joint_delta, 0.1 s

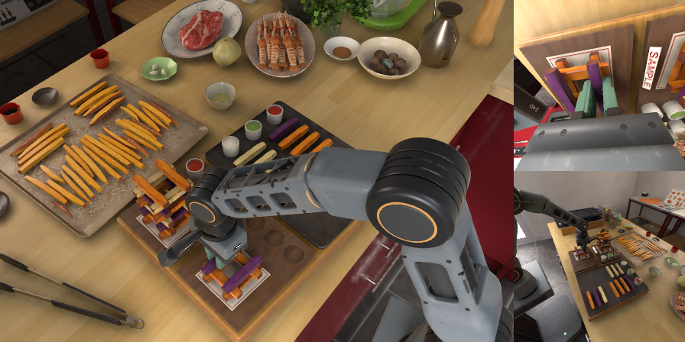R joints -2 21 109 0 51 -74, 488 17 106, 0 0 -100, 97 -25 0, 14. Torso joints 535. Camera 196 384 930, 31 -54 -78, -87 -49 -1

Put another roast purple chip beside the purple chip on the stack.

R500501500500498500512
